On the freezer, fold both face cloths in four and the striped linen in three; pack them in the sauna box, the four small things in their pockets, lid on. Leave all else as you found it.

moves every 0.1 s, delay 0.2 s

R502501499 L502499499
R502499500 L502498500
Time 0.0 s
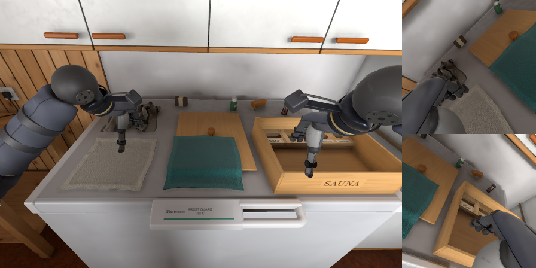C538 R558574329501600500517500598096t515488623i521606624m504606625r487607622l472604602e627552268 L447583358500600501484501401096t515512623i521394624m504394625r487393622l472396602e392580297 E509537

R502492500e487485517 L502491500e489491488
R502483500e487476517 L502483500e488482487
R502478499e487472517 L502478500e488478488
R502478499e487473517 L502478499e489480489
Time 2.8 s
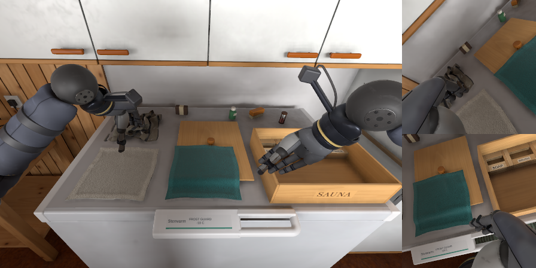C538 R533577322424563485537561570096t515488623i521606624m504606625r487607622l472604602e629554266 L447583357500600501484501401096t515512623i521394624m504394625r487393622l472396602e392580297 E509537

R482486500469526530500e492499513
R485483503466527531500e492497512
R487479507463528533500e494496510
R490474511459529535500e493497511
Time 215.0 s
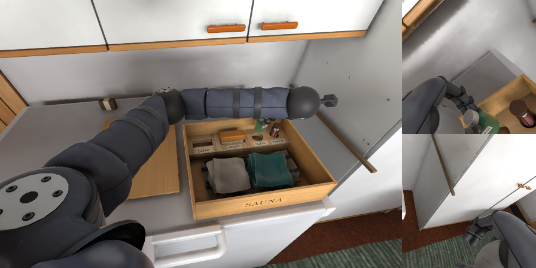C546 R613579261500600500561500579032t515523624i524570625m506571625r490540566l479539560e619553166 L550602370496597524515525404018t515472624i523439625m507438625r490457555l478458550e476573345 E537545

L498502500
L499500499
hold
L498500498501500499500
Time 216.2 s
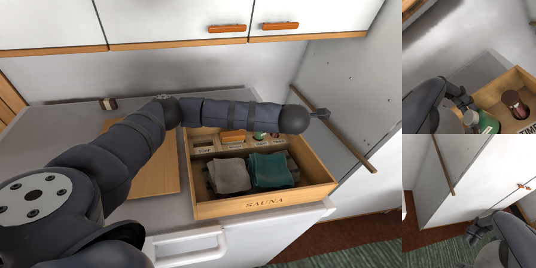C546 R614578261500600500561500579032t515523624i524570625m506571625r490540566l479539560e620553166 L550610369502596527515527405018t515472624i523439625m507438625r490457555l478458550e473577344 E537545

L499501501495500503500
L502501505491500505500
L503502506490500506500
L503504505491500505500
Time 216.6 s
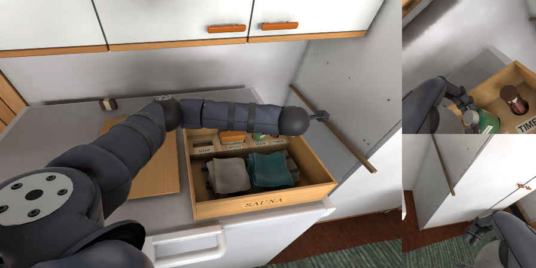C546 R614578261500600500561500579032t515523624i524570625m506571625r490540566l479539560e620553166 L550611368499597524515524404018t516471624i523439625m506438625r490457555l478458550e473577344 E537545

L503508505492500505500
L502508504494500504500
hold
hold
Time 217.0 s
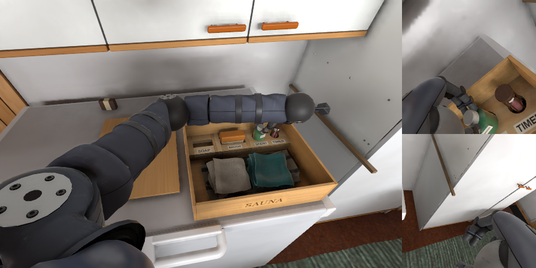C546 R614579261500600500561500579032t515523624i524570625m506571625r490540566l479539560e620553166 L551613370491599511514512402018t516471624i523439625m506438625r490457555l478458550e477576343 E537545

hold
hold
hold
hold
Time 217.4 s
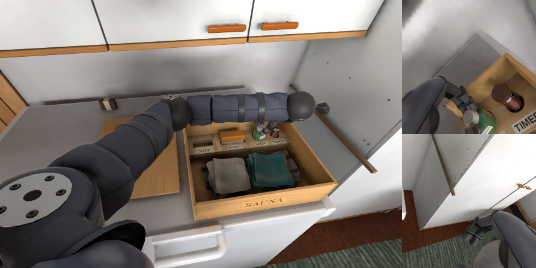C546 R614579261500600500561500579032t515523624i524570625m506571625r490540566l479539560e620553166 L551614371489599508513510401018t516471624i523439625m506438625r490457555l478458550e478576343 E537545

L498501500
hold
L498500500
hold
Lt500489498i500505499m499506498
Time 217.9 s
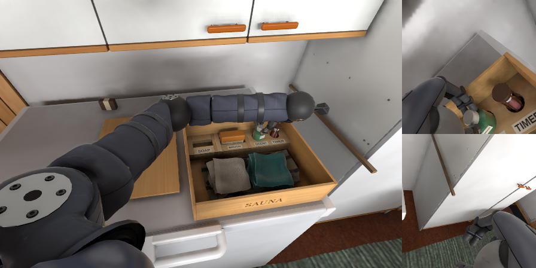C546 R614579261500600500561500579032t515523624i524570625m506571625r490540566l479539560e620553166 L551614371489599508513510401018t516471624i523439625m506438625r490457555l478458550e478576343 E537545

Lt500496499i500502499m500502499
Lt500501500i500499500m500499500
Lt500502500i499498500m500498500
Lt500503500i499497500m500496500
Lt500504500i500496500m500496500
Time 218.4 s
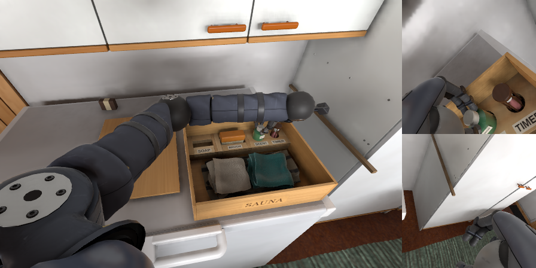C546 R614579261500600500561500579032t515523624i524570625m506571625r490540566l479539560e620553166 L551614371489599508513510401020t515473624i524438625m506438625r490457555l478458550e478576343 E537545

Lt500505500i500492500m500493500r500502504l500502504
Lt500503500m500494500l500501503
Lr500502507l501502505
Lr500500504l501501503
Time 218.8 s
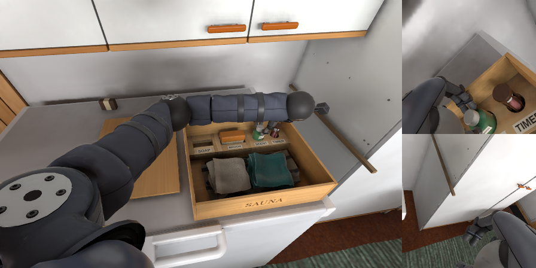C546 R614578261500600500561500579032t515523624i524570625m506571625r490540566l479539560e620553166 L551614371489599508513510401030t515477624i523432625m506432625r490457556l478459551e478576343 E537545

L499499500r500500502
L499490499r500500502l500500502e500491502
L498480498e500487503
L492471500r500500502l500500502e495484505
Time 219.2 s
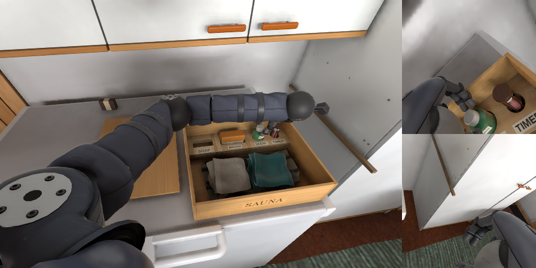C546 R614579261500600500561500579032t515523624i524570625m506571625r490540566l479539560e620553166 L551614371489599508513510401035t515478624i523428625m506428625r490459562l479461556e478576343 E537545

L483469503501501501500r500500502l500500502
L468479510
L455493516501501502500r500501501
L448501519502501503500
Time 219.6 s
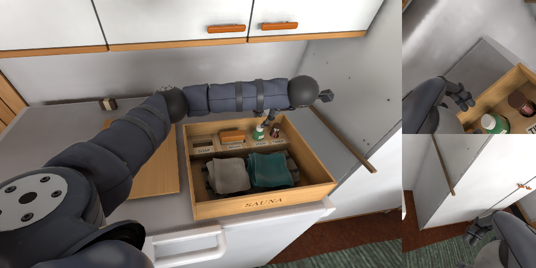C546 R613579261500600500561500579032t515523624i524570625m506571625r490540566l479539560e619553166 L548602371489599509513511401035t515478624i523428625m506428625r490459565l478461559e475570345 E537545

L448503519502502503500e452494505
L449503518502502503500
L450502517502501503500l501500500
L451502516502501503500
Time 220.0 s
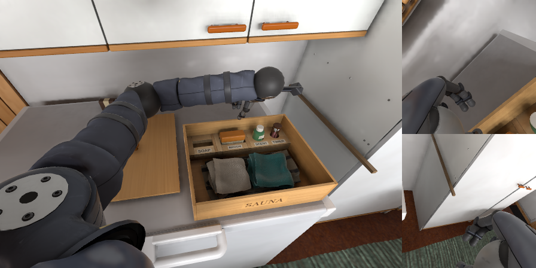C546 R614578261500600500561500579032t515523624i524570625m506571625r490540566l479539560e620553166 L527601379486598512510514401035t515478624i523428625m506428625r490460566l478461559e456569348 E537545

L451503517502501502500
L449504517502501502500
L449504518502501503500e456491487
L449505517502502503500e457490484
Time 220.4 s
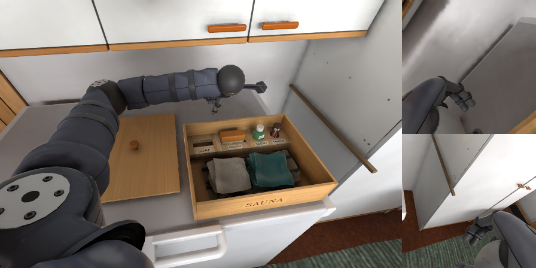C546 R614578261500600500561500579032t515523624i524570625m506571625r490540566l479539560e620553166 L508601386482597515508517402035t515478624i523428625m506428625r490460566l479461559e435568346 E537545

L450505517502502503500e459491482
L450505516503501503500e461492480
L451505516503501503500e464491479
L451505516502501502500
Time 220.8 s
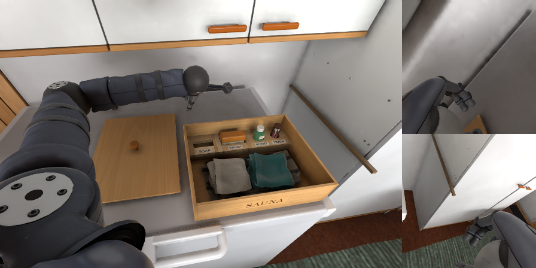C546 R614579261500600500561500579032t515523624i524570625m506571625r490540566l479539560e621553166 L483604395478596519504520402035t515478624i523428625m506428625r490460566l479461559e416565339 E537545

L450506517502501502500
L450507517502502503500
L450507516502502503500
L450506516503501503500
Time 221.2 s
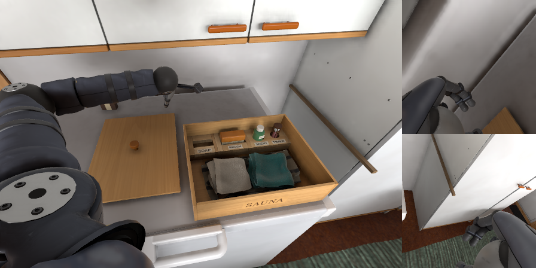C546 R614578261500600500561500579032t515523624i524570625m506571625r490540566l479539560e620553166 L463605402475594522502523403035t515478624i523428625m506428625r490460566l479461559e401561329 E537545

L451506516503501503500
L452506516503501503500
L452507516502502502500
L451507516502502502500
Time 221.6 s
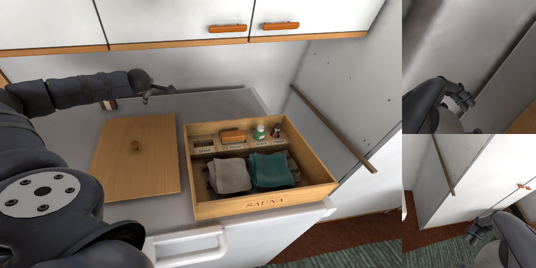C546 R614578261500600500561500579032t515523624i524570625m506571625r490540566l479539560e621553166 L438608411471592526498527404035t515478624i523428625m506428625r490460566l479461559e393556321 E537545

L450507516503501503500
L450507516503501503500
L451506516502501502500
L452506516501501502500
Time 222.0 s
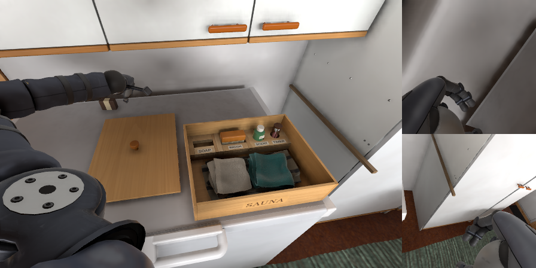C546 R614578261500600500561500579032t515523624i524570625m506571625r490540566l479539560e621553166 L416611419468590530495530405035t515478624i523428625m506428625r490460566l479461559e388553315 E537545

L454506515
L464505512
L476503508501500500500
L489501503
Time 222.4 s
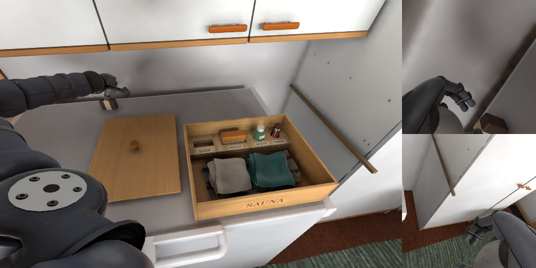C546 R614578261500600500561500579032t515523624i524570625m506571625r490540566l479539560e621553166 L397614426466589532493531405035t515478624i523428625m506428625r490460566l479461559e388553315 E537545

L497500500
hold
hold
hold
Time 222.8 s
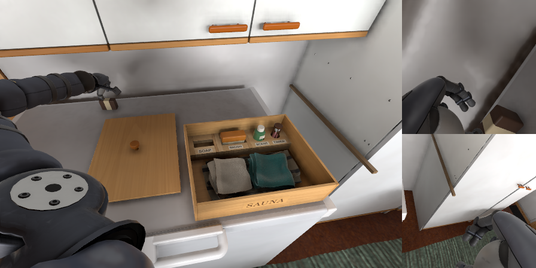C546 R614578261500600500561500579032t515523624i524570625m506571625r490540566l479539560e621553165 L387615429466589532493532405035t515478624i523428625m506428625r490460566l479461559e389553315 E537545

hold
L502501499
L503501499
hold
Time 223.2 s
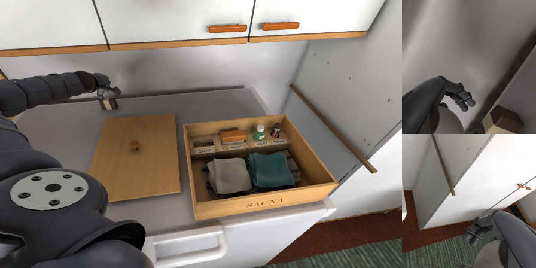C546 R614578261500600500561500579032t515523624i524570625m506571625r490540566l479539560e621553166 L387615429466588532493532405035t515478624i523428625m506428625r490460566l479461559e389553316 E537545

hold
hold
L501508498501501500500t500508500i501491500m500491500
L500516498501502500500
L500521498i500494500
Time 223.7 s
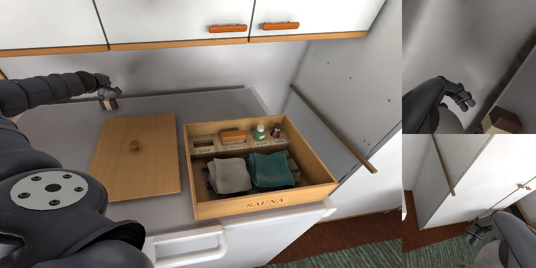C546 R614578261500600500561500579032t515523624i524570625m506571625r490540566l479539560e621553166 L388615429466588532493532405035t515478624i523428625m506428625r490460566l479461559e389554316 E537545

L501522499500501500500
L501520499
L500515499
L501508498
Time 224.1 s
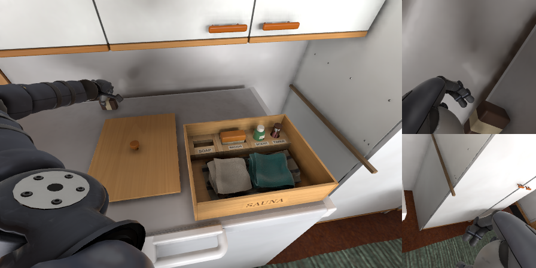C546 R614578261500600500561500579032t515523624i524570625m506571625r490540566l479539560e621553166 L388623429467588534491532406051t515486624i524420625m506419625r490460566l479461559e390555317 E537545

hold
hold
hold
hold
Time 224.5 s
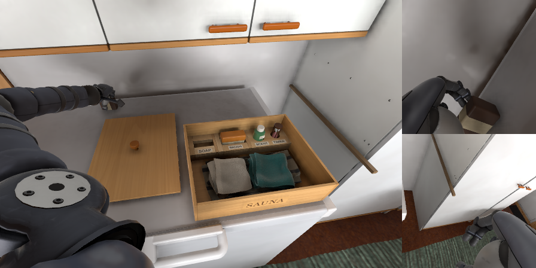C546 R614578261500600500561500579032t515523624i524570625m506571625r490540566l479539560e621553166 L388627429467588534490532406052t515486624i523420625m506419625r490460566l479461559e391557318 E537545

hold
L500500500
hold
hold
hold
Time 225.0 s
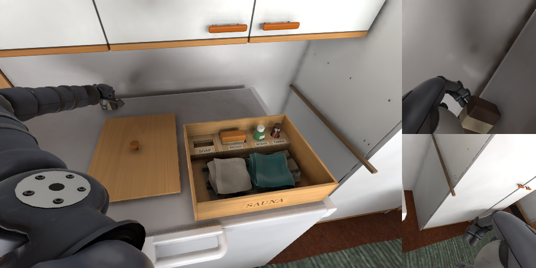C546 R614578261500600500561500579032t515523624i524570625m506571625r490540566l479539560e621553166 L388627429467588534490532406052t515486624i523420625m506419625r490460566l479461559e391557318 E537545

Lt500495500i500505500m500504500
L500500499
Lt500495500i500505500m500504500
Lt500496500i500505500m500504500
Li500505500m500504500
Lt500497500i500505500m500504500
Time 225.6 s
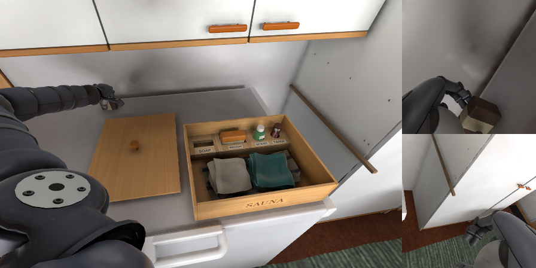C546 R614578261500600500561500579032t515523624i524570625m506571625r490540566l479539560e621553166 L388627429467588534490532406044t515482624i523424625m506423625r490460566l479461559e391557319 E537545

Lt500497500i500505500m500504500
Lt500497500i500505500m500504500
Lt500497500i500505500m500504500
Lt500497500i500505500m500504500
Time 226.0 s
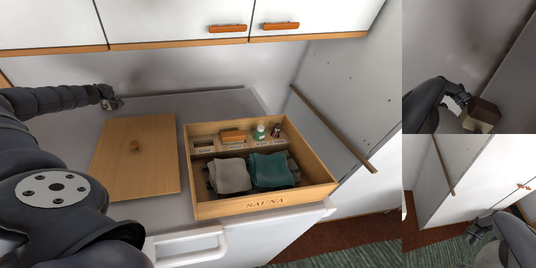C546 R614578261500600500561500579032t515523624i524570625m506571625r490540566l479539560e621553166 L388627429467588534490532406035t515479624i523430625m506428625r490460566l479461559e391557319 E537545

Lt500501501i500500499m500504501
Lt500502500i500499499m500504500
Lt500499500i500501500m500499500
Lt501491499i500505500m500502499r500500499
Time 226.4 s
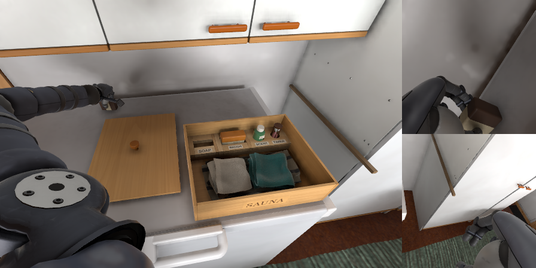C546 R614578261500600500561500579032t515523624i524570625m506571625r490540566l479539560e621553166 L388627429467588534490532406029t515477624i524434626m506433625r490460566l479461559e391557319 E537545

Lt501485497i499508499m500505498r500500497l500500497
Lt501482496i499510498m500509497
Li499509497r500500497
Lt502483496i499511497m499509497r500500497l501499498
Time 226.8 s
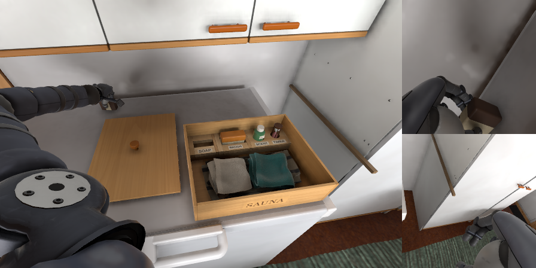C546 R614578261500600500561500579032t515523624i524570625m506571625r490540566l479539560e621553166 L388627429467588534490532406026t515475624i524435626m506434625r490460565l479461558e391557319 E537545

L503495498t502482495i498510497r500500497l501499498
L506486496r500500497l500499498
L516480490
L532482481500499500500r500499497l500500498
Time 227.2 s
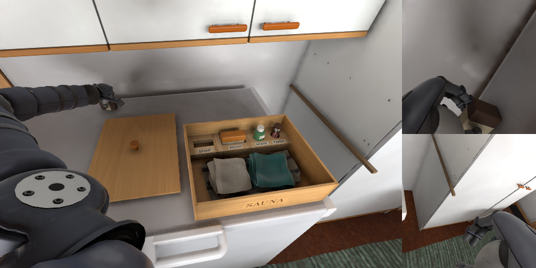C546 R614578261500600500561500579032t515523624i524570625m506571625r490540566l479539560e621553166 L388626429467588533490532406025t515475625i524437625m506435625r491460561l479460555e391556318 E537545

L543485475e491493488
L547487473500499500500l500499498e492497490
L547488473499498500500r499499499
L546489474
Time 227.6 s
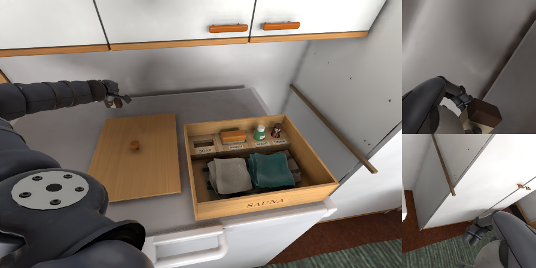C546 R614578261500600500561500579032t515523624i524570625m506571625r490540566l479539560e621554165 L398619423467588533491532406025t515475624i523437625m506435625r491460558l479459553e388552313 E537545

L545490474499499500500
L545489474499498500500r500499499l500500499
L546489474
L547488474499499500500
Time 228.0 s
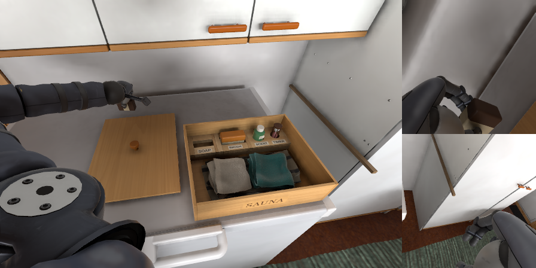C546 R614578261500600500561500579032t515523624i524570625m506571625r490540566l479539560e621553166 L420613410466588532493532405025t515475624i523437625m506435625r490459557l478458552e386552312 E537545

L547488474499498500500
L547488474
L546488475499499500500
L546488475499498500500
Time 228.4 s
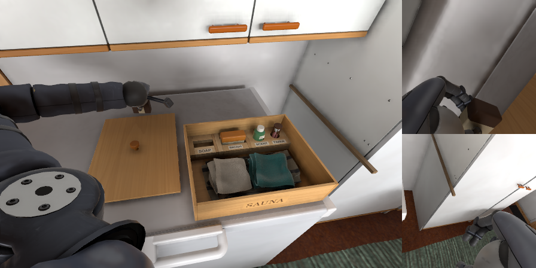C546 R614578261500600500561500579032t515523624i524570625m506571625r490540566l479539560e621553166 L440608399465589530496531405025t515475624i523437625m506435625r490458556l478458551e390555317 E537545

L546489474
L546489474499498500500
L546489474e538509529
L546490474499498500500e541508528
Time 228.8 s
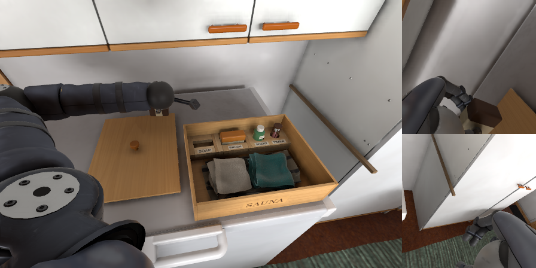C546 R614578261500600500561500579032t515523624i524570625m506571625r490540566l479539560e621553166 L460603388465589529498530405025t515475624i523437625m506435625r490458556l478458551e399560327 E537545

L542493476499498501500e542509525
L535498479499498501500e537497521
L529499482e533473518
Re500500501 L527501482499498500500e534460515
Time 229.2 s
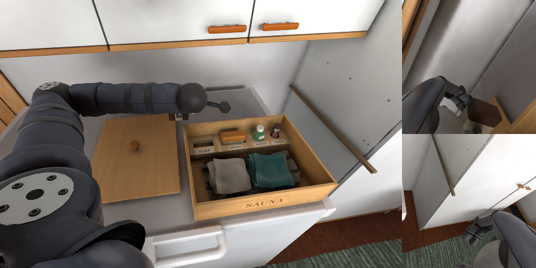C546 R614579261500600500561500579032t515523624i524570625m506571625r490540566l479539560e620553166 L480599377464589527501529404025t515475624i523437625m506435625r490458556l478458551e416565339 E537545

L530509477e542460514
L531516475499498500500e548469511
L522519481e537482506
L510518490m500507498r500499500e520492502
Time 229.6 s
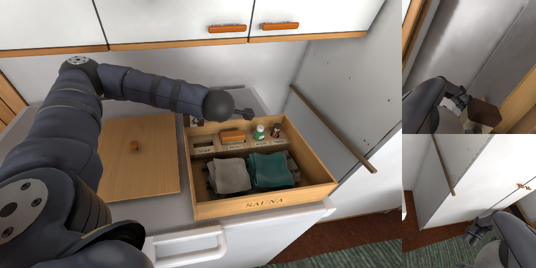C546 R614578261500600500561500579032t515523624i524570625m506571625r490540566l479539560e621554166 L493600368463590525503528404025t515475624i523437625m506435625r490458556l478458551e434552346 E537545

L502511496500500499500e506497501
Le501498500
hold
hold
